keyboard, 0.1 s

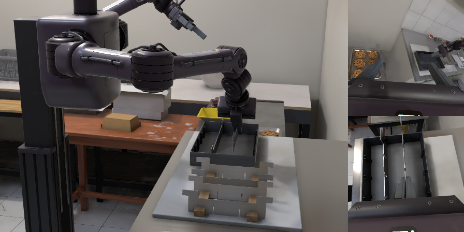R 198 469 1432, 11 84 53, 98 0 -21, 1. L 92 231 1926, 64 50 -58, -45 -38 -81, 110. Base. Camera 554, 0 29 96, 100 0 0

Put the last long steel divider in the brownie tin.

R> f2 x1
